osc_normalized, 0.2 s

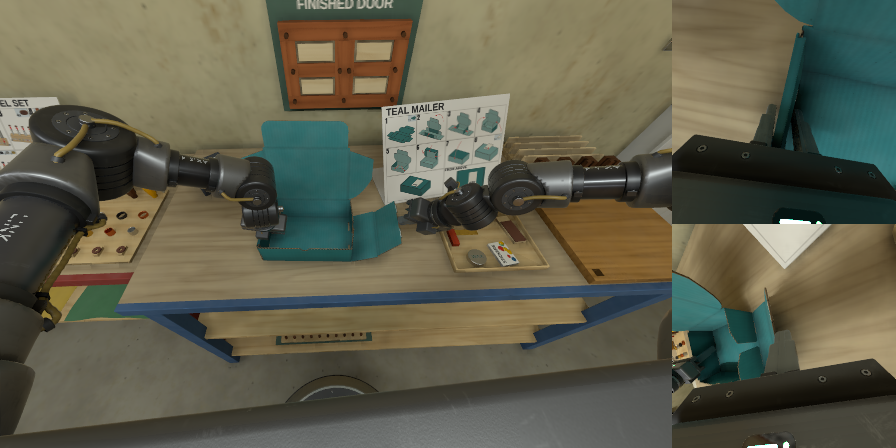R 538 -233 87, 50 38 -78, -10 -87 -49, 0. L 591 154 27, 44 16 -88, -9 -97 -22, 23. Base. Camera 121 -9 620, 62 -6 -78, -9 -100 0

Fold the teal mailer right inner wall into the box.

[0.028, 0.146, 0.117, -0.024, -0.005, -0.001, 1.00, 0.000, 0.000, 0.000, 0.000, 0.000, 0.000, 0.67, 0.000, 0.000, 0.000]
